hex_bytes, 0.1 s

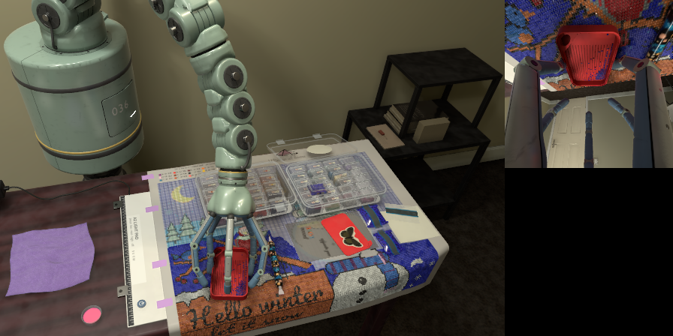R -17 750 489, -1 79 -62, 58 -50 -65, 101, tips 0 -73 191, 69 -22 191, 28 39 191, -29 39 192, -47 -15 192. Camera 1544, 3 67 74, 100 -4 0

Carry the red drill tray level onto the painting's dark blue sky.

80180080080080080087980080080080080080C800800800800800800800800800
